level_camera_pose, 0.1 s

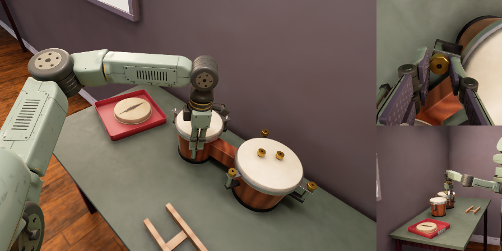R 59 521 494, 0 100 0, -10 0 100, 23. Base. Camera 697, 4 68 74, 100 -7 0
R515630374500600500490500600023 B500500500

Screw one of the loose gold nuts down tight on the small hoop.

R515630374500600500512500599015
